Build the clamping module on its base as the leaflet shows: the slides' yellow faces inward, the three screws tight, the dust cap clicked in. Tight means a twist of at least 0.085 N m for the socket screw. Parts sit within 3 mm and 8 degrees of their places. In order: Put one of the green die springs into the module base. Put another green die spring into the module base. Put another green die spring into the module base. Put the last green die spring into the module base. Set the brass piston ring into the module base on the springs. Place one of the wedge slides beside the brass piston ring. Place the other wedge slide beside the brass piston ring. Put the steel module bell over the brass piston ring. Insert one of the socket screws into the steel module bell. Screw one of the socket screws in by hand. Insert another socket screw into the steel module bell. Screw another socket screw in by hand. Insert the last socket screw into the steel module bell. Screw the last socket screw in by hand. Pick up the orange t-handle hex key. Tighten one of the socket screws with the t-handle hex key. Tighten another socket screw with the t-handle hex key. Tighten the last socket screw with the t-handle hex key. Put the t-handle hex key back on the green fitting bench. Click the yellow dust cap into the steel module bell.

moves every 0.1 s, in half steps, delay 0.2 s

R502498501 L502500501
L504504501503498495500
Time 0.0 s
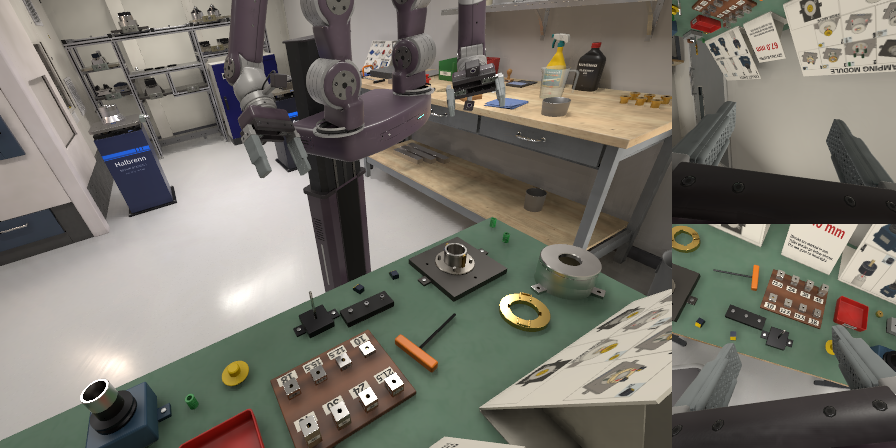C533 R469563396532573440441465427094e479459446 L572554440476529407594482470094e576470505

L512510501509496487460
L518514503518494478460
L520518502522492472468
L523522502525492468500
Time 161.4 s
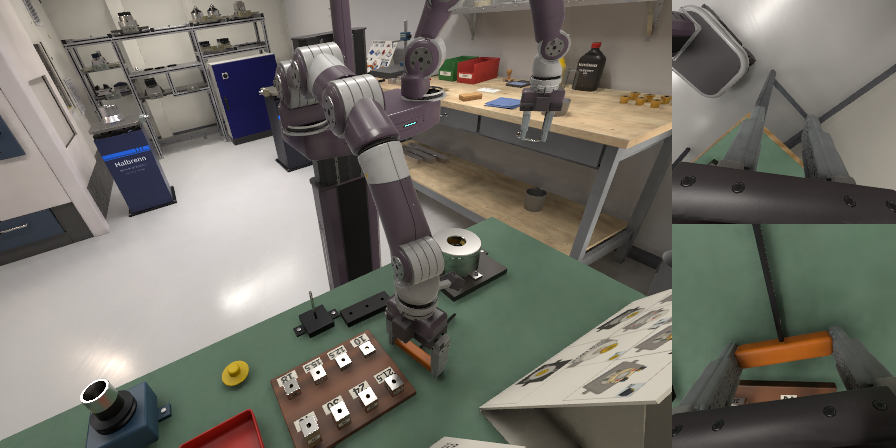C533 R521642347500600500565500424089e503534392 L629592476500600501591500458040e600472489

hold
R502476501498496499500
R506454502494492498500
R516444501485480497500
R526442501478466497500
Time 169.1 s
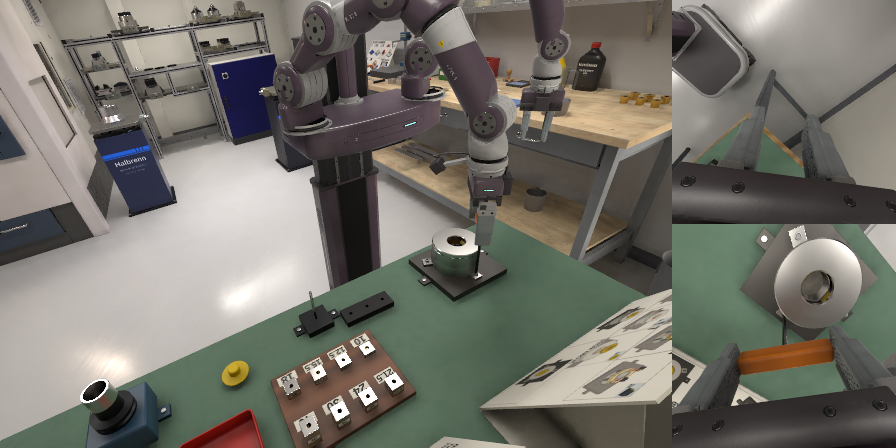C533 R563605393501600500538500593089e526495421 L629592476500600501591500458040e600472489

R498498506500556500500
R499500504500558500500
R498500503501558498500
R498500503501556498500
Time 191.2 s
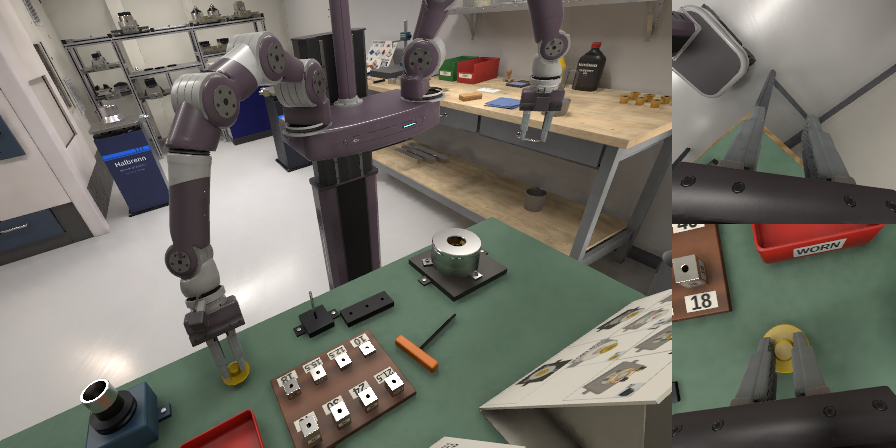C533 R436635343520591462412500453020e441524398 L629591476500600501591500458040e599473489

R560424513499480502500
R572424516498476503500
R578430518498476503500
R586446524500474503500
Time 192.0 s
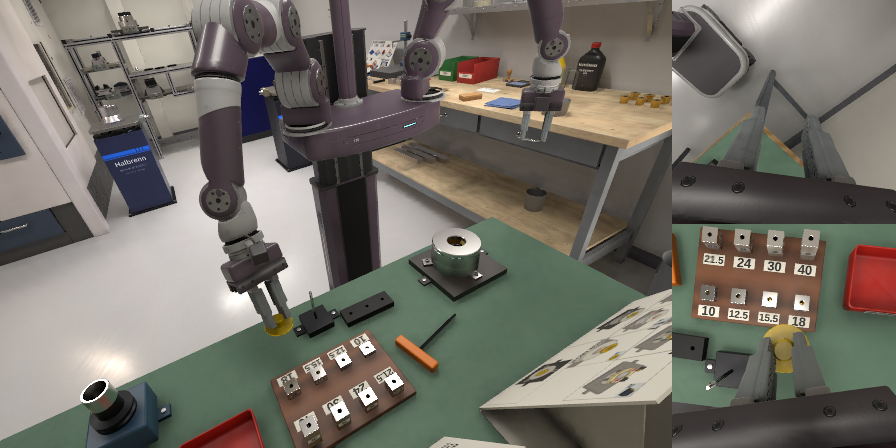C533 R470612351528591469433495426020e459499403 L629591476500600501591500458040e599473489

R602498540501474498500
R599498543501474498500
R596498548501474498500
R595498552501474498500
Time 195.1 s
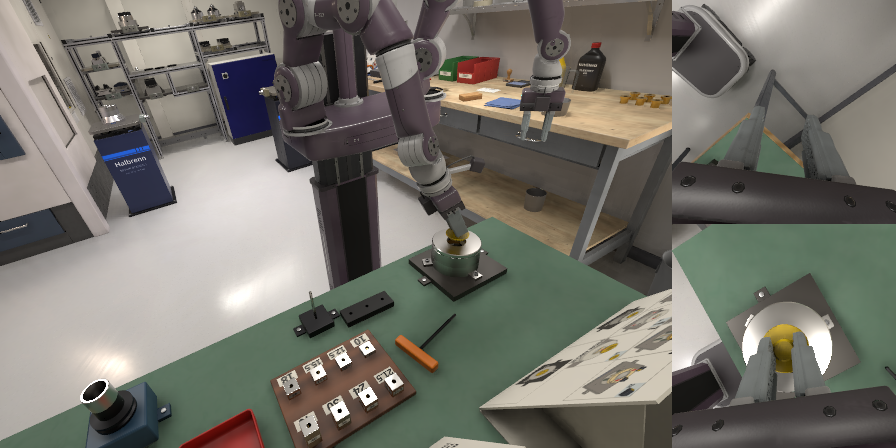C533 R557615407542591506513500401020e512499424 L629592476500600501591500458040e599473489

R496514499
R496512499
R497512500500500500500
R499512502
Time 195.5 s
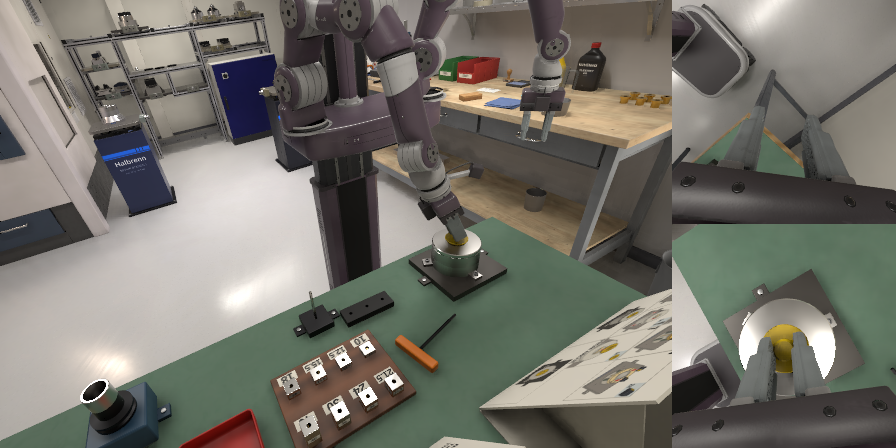C533 R557618407542591506513500401020e513502423 L629592476500600501591500458040e599473489

R496514502
hold
hold
hold
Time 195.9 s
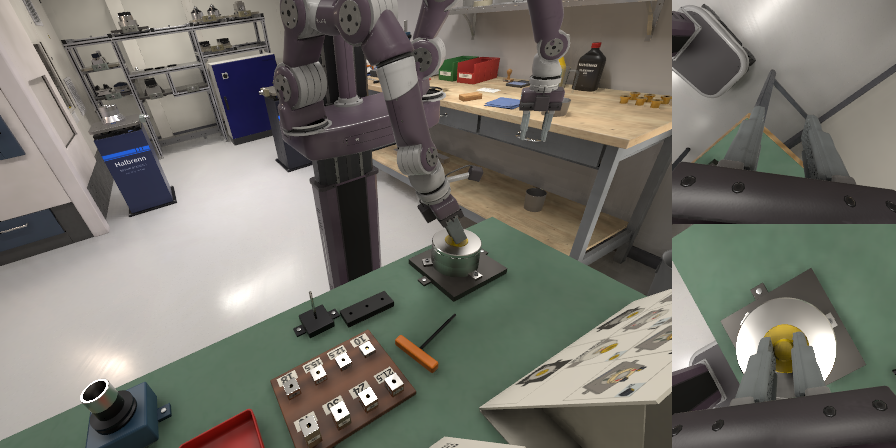C533 R557619407543590506514500401020e513503423 L629592477500600500591500458040e599473489

R497504500
R497498500
R496496502
hold
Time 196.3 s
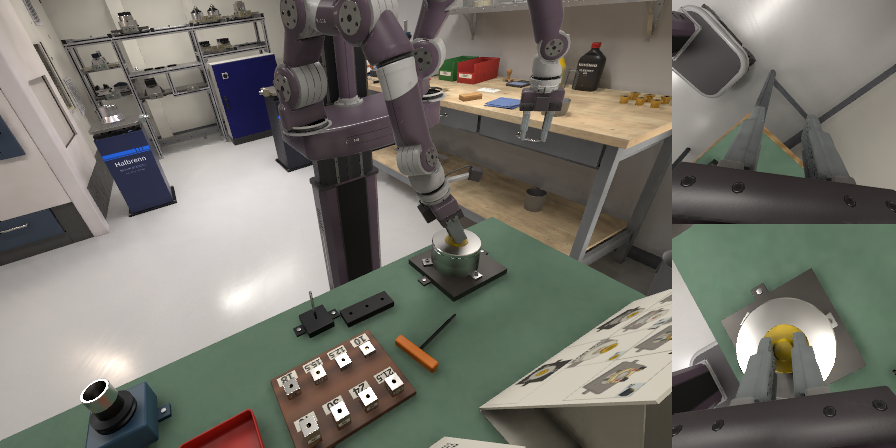C533 R557619407542591506513501401020e513503423 L629592476500600501591500458040e599473489

hold
R497496500500500500520
hold
hold
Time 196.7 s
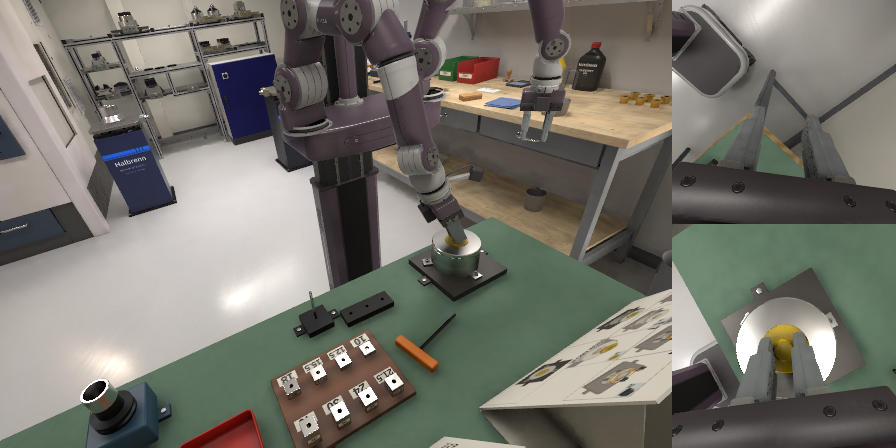C533 R557619407542591506513501401025e513503423 L629592476500600501591500458040e599473489

hold
hold
hold
R496478499
R490456498
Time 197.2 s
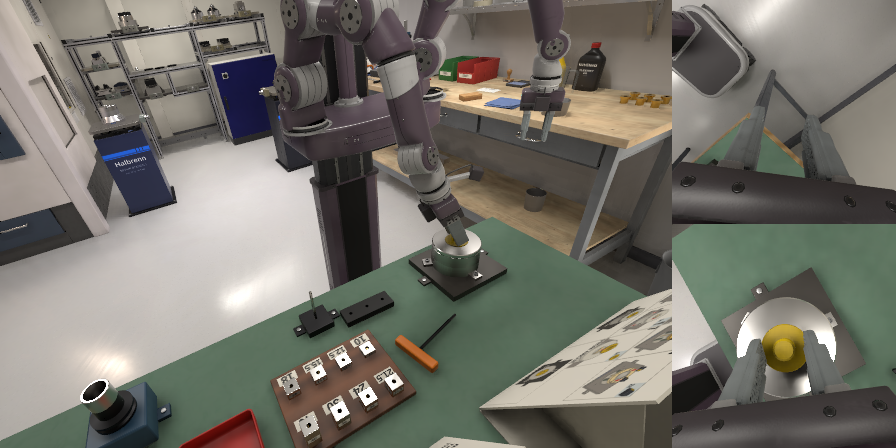C533 R557619407542591506513501401040e513503423 L629592476500600501591500458040e599473489

R470448484
R450450467500500500540
R437452458500500500540
R433452456500500503540
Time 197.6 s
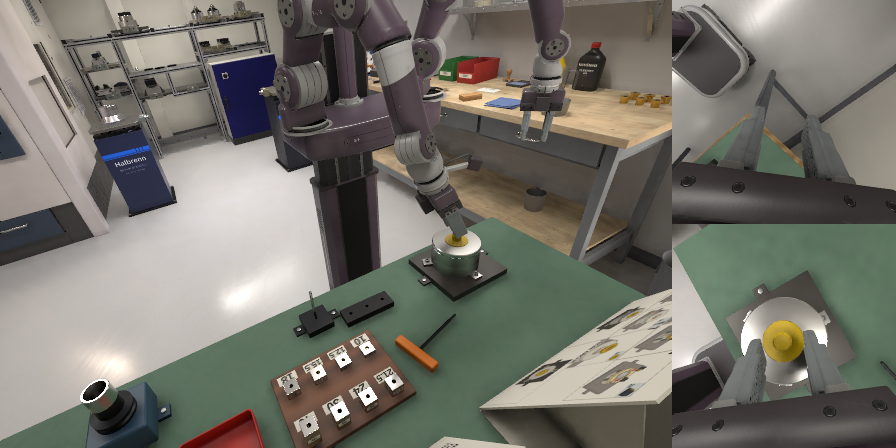C533 R553610404542591506513500401040e508493422 L629592476500600500591500458040e599473489

R433452456500500503518
R437456458500500500500
R447464468
R462474478
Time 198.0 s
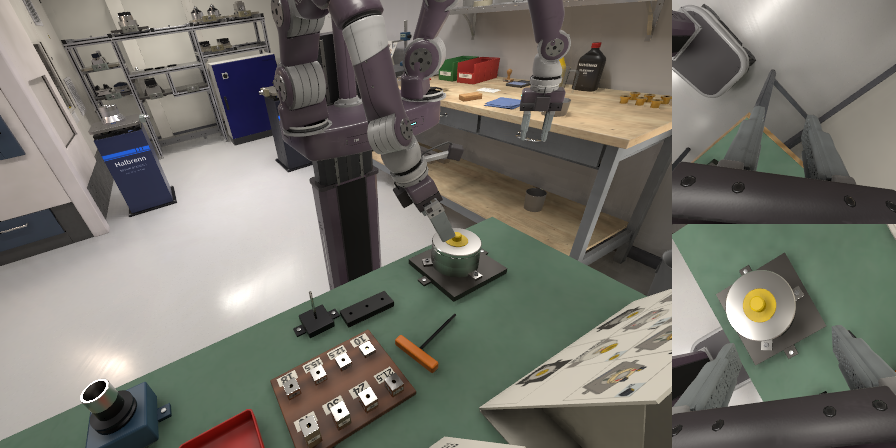C533 R538598393542590506513500401094e497485419 L629592476500600501591500458040e599473489

R479486488
hold
hold
hold
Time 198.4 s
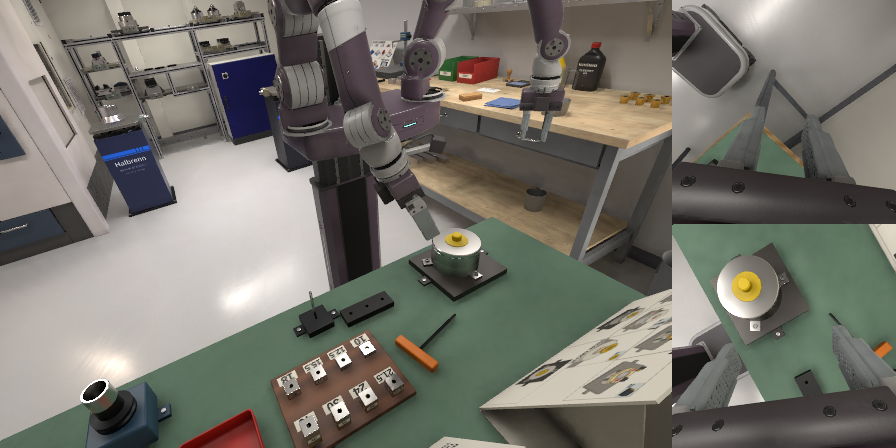C533 R533594390542591506513500401094e494482418 L629592476500600501591500459040e599473489

hold
hold
hold
hold
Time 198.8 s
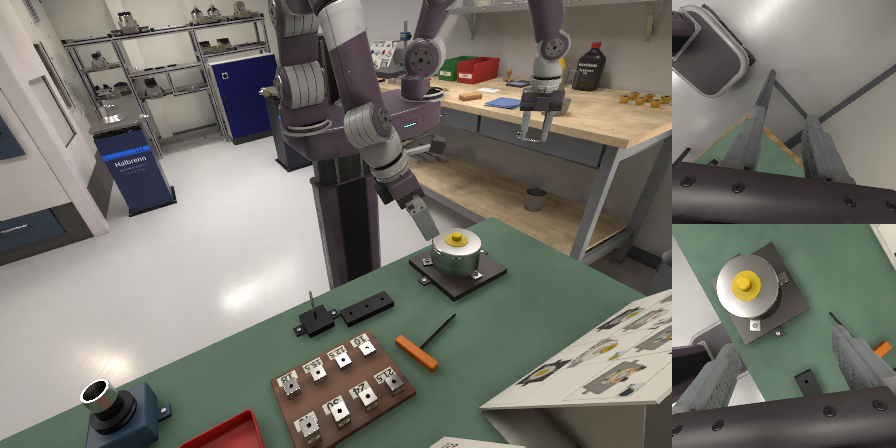C533 R533595390542591506513500401094e494482418 L629592476500600501591500458040e599473489

hold
hold
hold
hold
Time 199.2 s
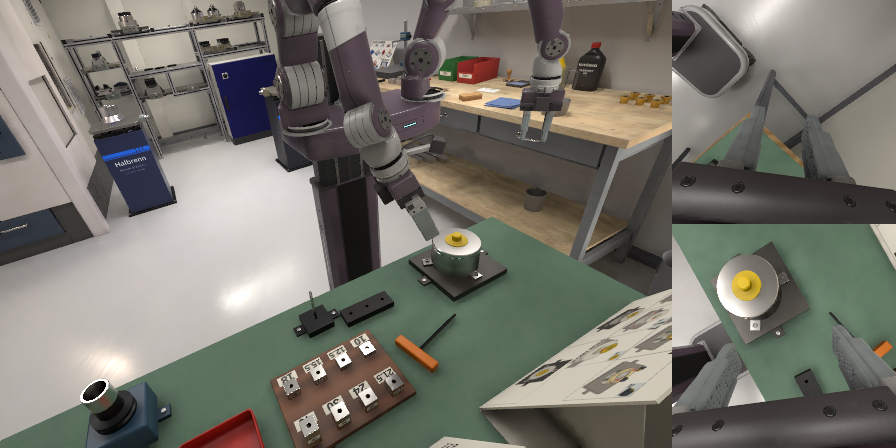C533 R533595390542591506513500401094e494482418 L629592476500600501591500458040e599473489

hold
hold
hold
hold
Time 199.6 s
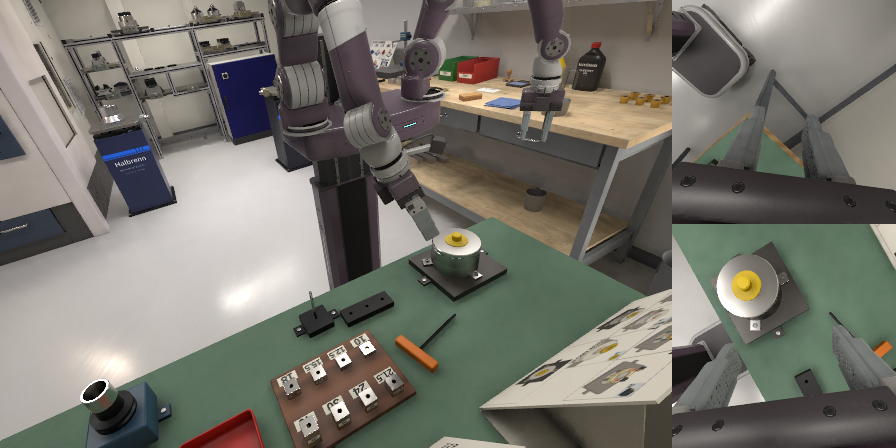C533 R533595390542591506513500401094e494482418 L629592476500600501591500458040e599473489

done
